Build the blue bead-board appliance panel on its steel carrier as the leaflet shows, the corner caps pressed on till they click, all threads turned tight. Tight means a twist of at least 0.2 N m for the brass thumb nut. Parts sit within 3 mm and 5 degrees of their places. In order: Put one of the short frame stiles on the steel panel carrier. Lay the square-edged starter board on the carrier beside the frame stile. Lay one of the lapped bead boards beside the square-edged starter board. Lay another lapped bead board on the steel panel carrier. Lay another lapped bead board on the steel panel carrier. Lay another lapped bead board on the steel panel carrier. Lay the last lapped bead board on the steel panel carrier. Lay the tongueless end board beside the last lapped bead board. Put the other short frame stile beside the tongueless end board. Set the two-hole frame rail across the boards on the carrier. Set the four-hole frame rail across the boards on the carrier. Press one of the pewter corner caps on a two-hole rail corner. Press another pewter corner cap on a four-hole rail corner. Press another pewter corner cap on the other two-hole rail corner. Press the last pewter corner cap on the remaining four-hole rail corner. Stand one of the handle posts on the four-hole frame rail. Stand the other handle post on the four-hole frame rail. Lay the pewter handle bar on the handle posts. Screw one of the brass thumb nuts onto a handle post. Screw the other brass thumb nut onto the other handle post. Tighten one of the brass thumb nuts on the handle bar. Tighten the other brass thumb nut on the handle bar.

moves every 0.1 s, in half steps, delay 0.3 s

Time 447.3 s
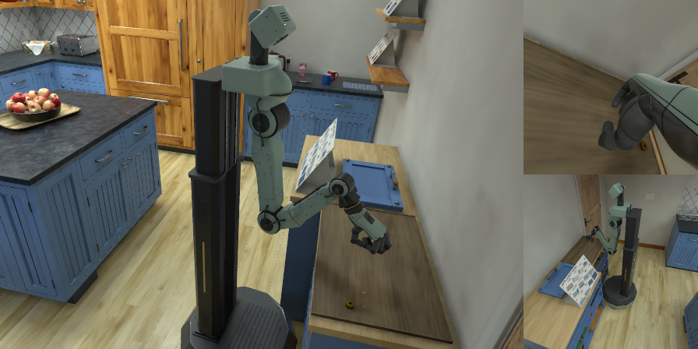C528 R607702491503600499581497442021t522528629i523584630m508553590r487548579e526705538

R452500403
R455502408
R458504416498502501500
R467508434
R476508451
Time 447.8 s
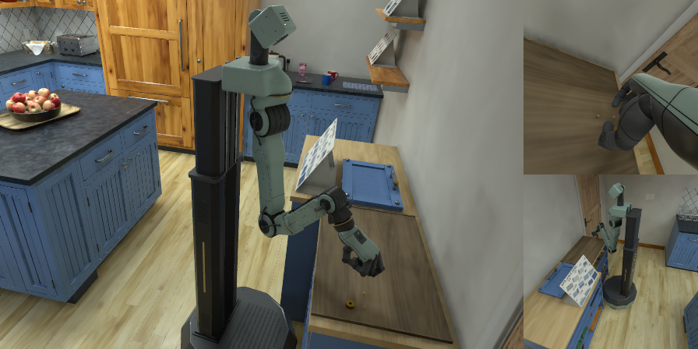C528 R593702464503600499575497434021t522528629i523584630m508553590r487548579e527704531

R488506475
hold
hold
hold
hold
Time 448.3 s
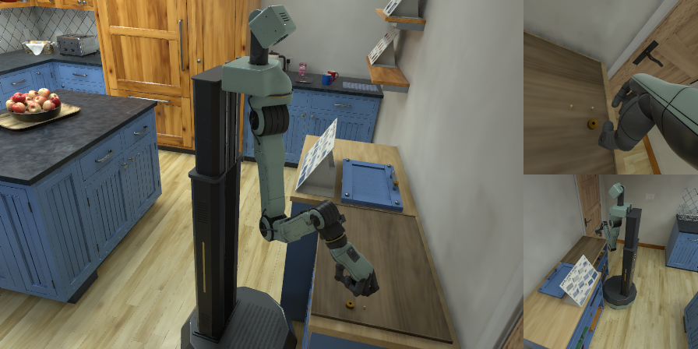C528 R585704448503600499575497434021t522528629i523584630m508553590r487548579e527703523

R503522503
R505544507
R506556509
R505558507497500499500
R501556504
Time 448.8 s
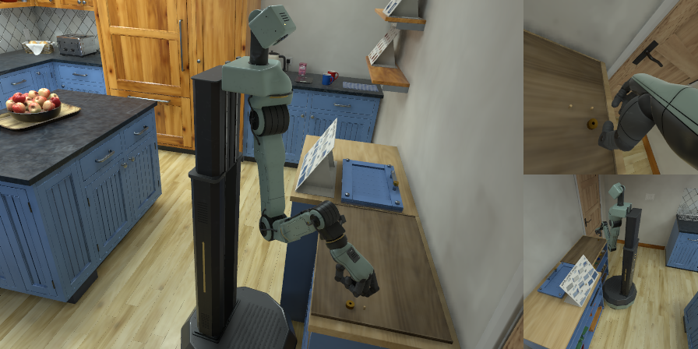C528 R586706448503600498575497434021t522528629i523584630m508553590r487548579e526703525

R501548502
R500538500
R500528500
R500514500
hold
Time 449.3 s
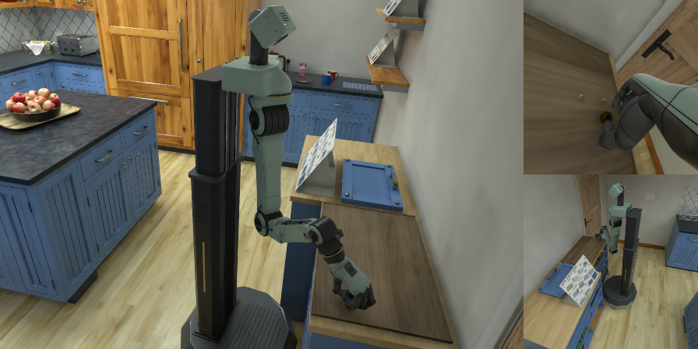C528 R587720450503600497575496434021t522528629i523584630m508553590r487548579e522705534

hold
Rt500502500i500498500
Rt500505500i500495500
hold
Ri501495500
Rt500502500i501495500
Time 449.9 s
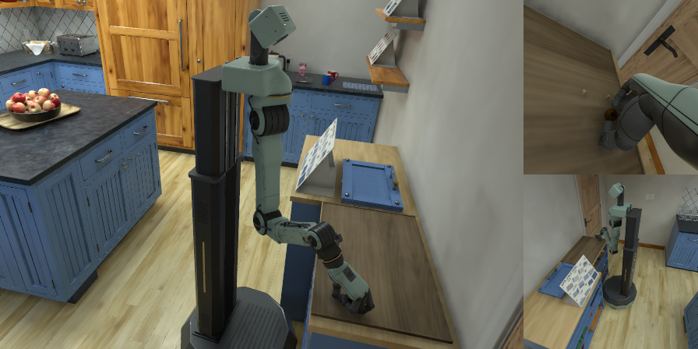C528 R587724450503600497575496434020t522529629i523583630m508553590r487548579e521705535

Ri501495500
Rt500502500i500495500
Rt500500499i499500500
Rt500503498i500496498m500500498r500500499
Rt501508496i502492495m500499496r500500497
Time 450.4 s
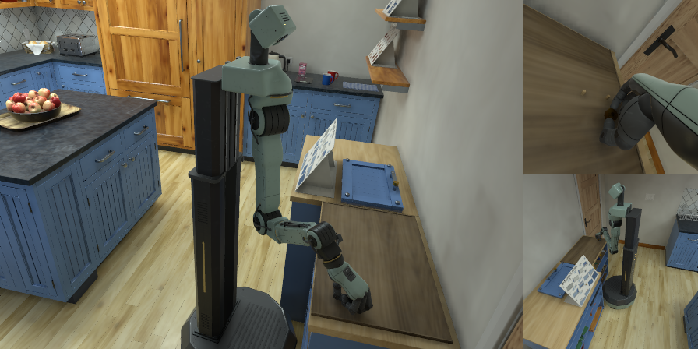C528 R587724450503600497575496434012t522534629i524576631m508553590r487548579e521705535

Rt501512495i502488494r500500496
Rm500500496
Rt500512496i502487495m500500496r500500497
Rt501512496m500500496r500500497
Ri503487494m500500496r500500497
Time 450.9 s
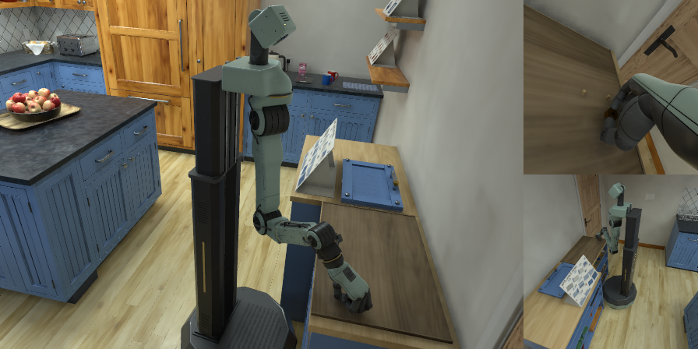C528 R587724450503600497575496434009t523535628i524575630m508552586r487548576e521705535

R501498502m500500496r500501497
R504478509m500500496r500501497
R511458522
R522452545i501487493m500501497r500501497
R533454571
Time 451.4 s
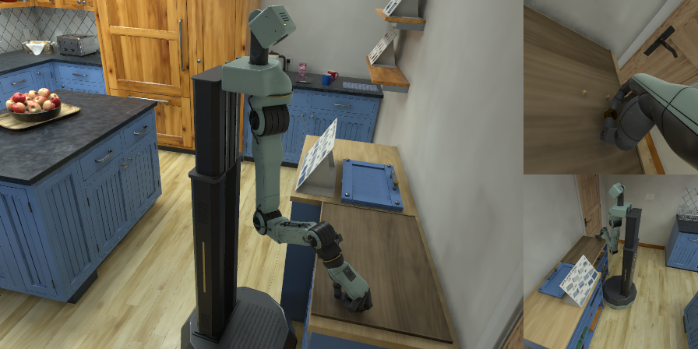C528 R587724450503600497575496434009t523536628i525574631m508552580r487549572e521705535

R539460586501498502500
R543466591502492499500m500501499r500502499
R545472592502486499500
R543474592502480499500
R543474592502476499500
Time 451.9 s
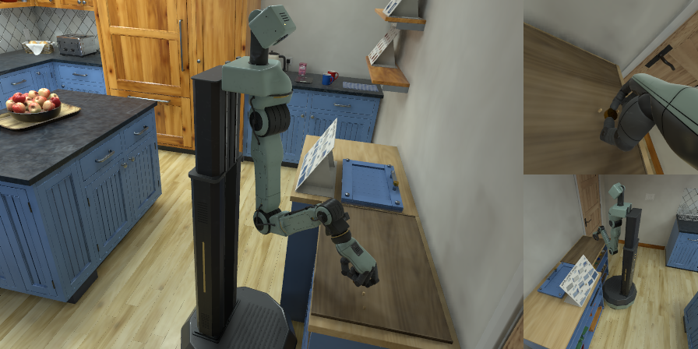C528 R595711467503600496575496434009t523536629i524574631m508553576r487550568e522705537

R544476594502476499500
R546476594503474501500
R546474594503472501500
R546474594502470499500
R544476594502468499500
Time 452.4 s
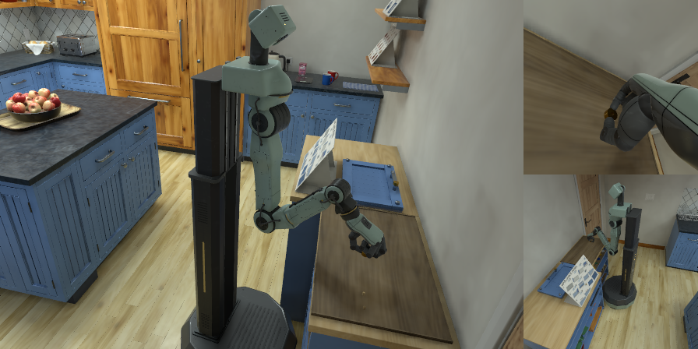C528 R607704493503600497587496450010t523536629i524574631m508554576r487552568e522705540

R543476592504468499500
R546476594504468499500
R546474594502466499500
R546474594502466499500
R546476594502466499500
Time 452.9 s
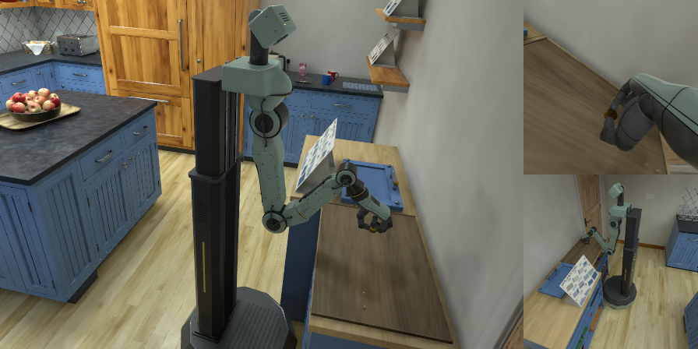C528 R619697519504600498597496477010t523536629i524574631m508554576r487552568e530705540

R546476594502464499500
R544476594503464501500
R544474594502464499500
R545474592502464499500
R546474594502464499500
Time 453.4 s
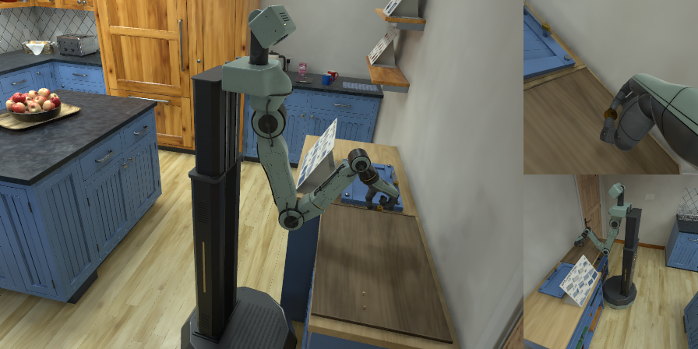C528 R632691545504600499599496509010t523536629i524574631m508554576r487552568e544702542

R546474594502464499500
R546474594502464499500
R546474594504466499500
R546474594504466499500
R546474594502466499500
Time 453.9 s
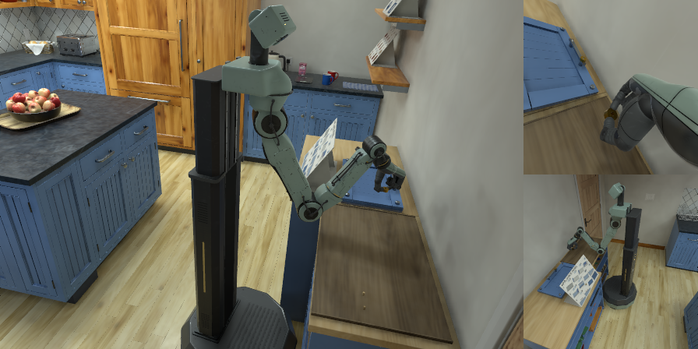C528 R646683573503600500589497545010t523536629i524574631m508554576r487552568e565693550

R545474592502468499500
R545474592501470497500
R546474594503470497500
R546474594504470499500t500511495
R546474594502472499500
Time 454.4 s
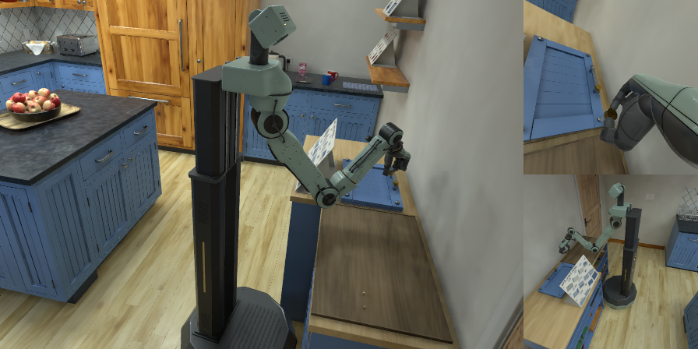C528 R658676599503600502572497570010t523536629i524574631m508554576r487552568e580681560

R546474594501474497500
R546474594503476497500
R545474592503478497500
R544474588501480497500
R543474586502486499500
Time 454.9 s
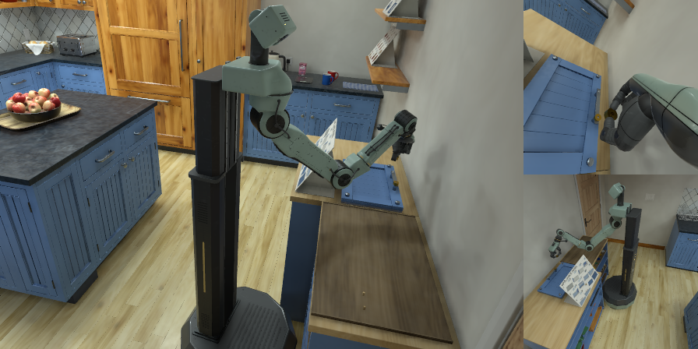C528 R669670623502600502553497585009t523536628i524574631m508554576r487552568e591668569

R542476582504494499500
R537478576503498497500
R534480568
R532480563i503486492
R528482553
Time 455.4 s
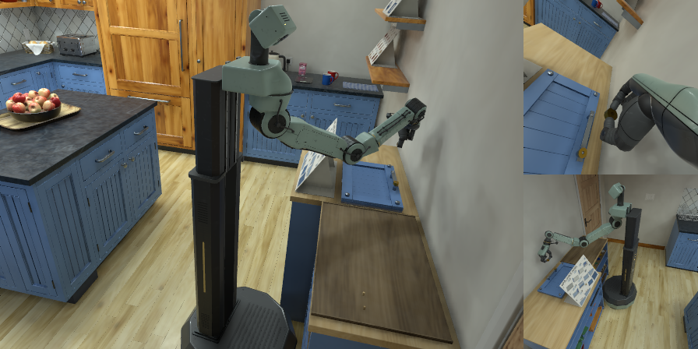C528 R681663649501600503541497591009t523536628i524574631m508554576r487552568e602642584

R524486544
R516496524
R507504506
R504508499
R502504499
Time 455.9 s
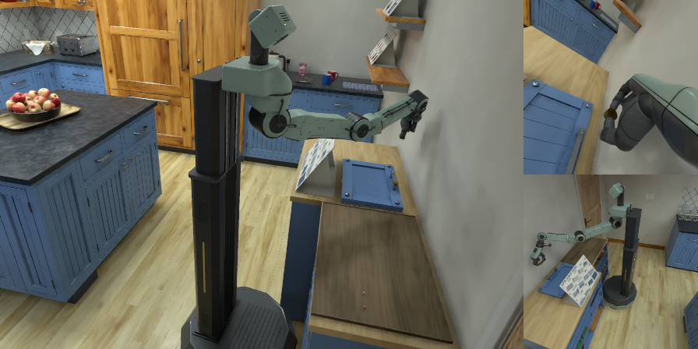C528 R688660662501600503541497591009t523536628i524574631m508554576r487552568e605622591

hold
hold
hold
hold
hold
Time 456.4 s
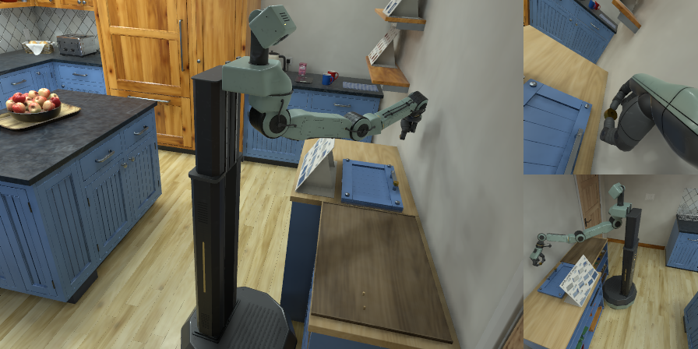C528 R688661662502600504541496591009t523536628i524574631m508554576r487552568e605624591

R499502498
R499510498e500510500
R500522500e500522500
R500532500e500534500
R500542500e500540500
R500546500e500542500
R500546500e500542500
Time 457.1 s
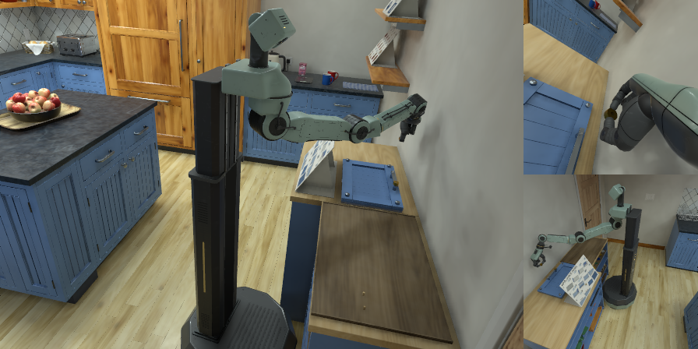C528 R688665662502600504541496591009t523536628i524574631m508554576r487552568e604626591

R500542500e500542500
R499542498e500542500
R499536498e500538500
R500532500e500534500
R500534500e500536500
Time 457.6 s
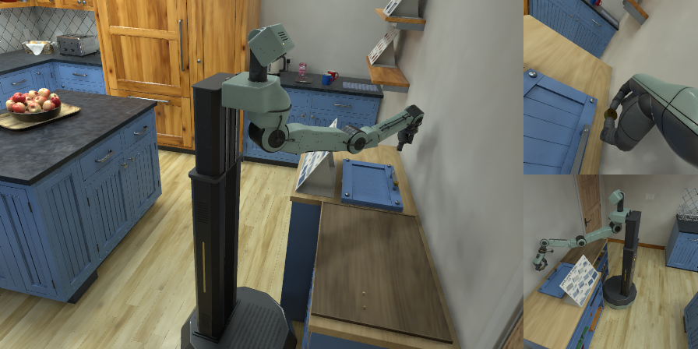C528 R688678662502600504541496591009t523536628i524574631m508554576r487552568e604638591

R500536500e500538500
R500540500e500542500
R500540500t499511496e500542500
R499542498e500544500
R499540498e500542500
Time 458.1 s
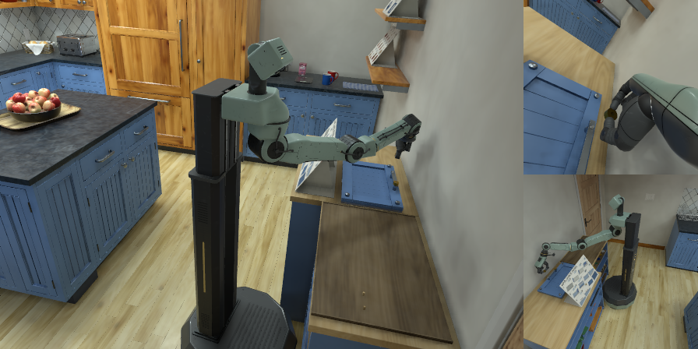C528 R688688662502600504541496591009t523536628i524574631m508554576r487552568e604648591

R500540500e500540500
R500542500e500542500
R498540501e500542500
R500532500e500536500
R500520500e502526499
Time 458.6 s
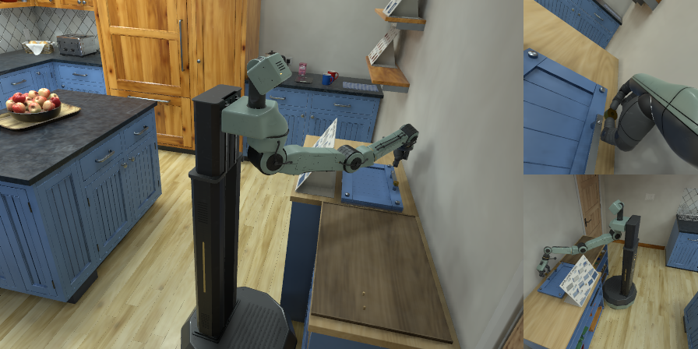C528 R688700662502600504541496591009t522536629i524574631m508554576r487552568e604660591

R499508498
hold
hold
hold
hold
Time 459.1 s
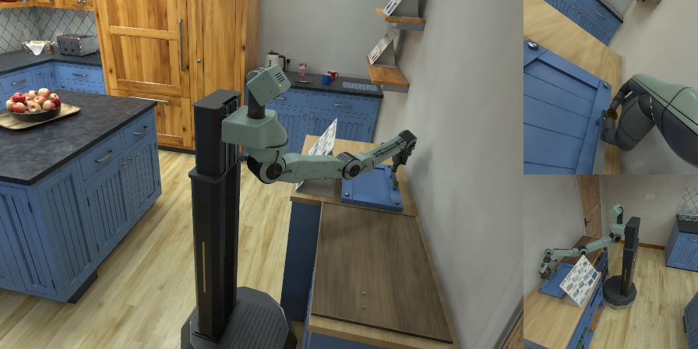C528 R688706662502600504541496591009t522536629i524574631m508554576r487552568e605669591

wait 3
R500504500
R500510500
R500512500
R500510500
R500510500
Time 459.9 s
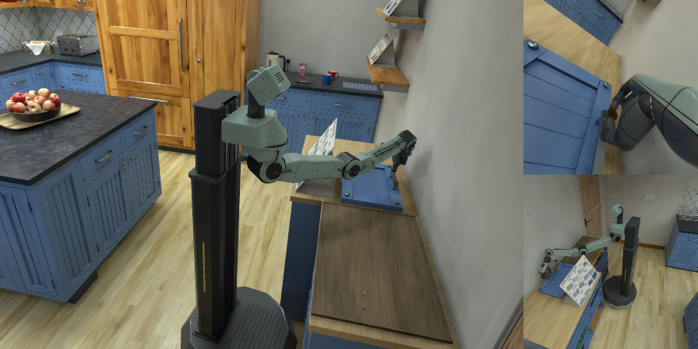C528 R688706662502600504541496591009t522536629i524574631m508554576r487552568e605669591

R500510500
R500508500
R500508500
hold
R500508500500500500500
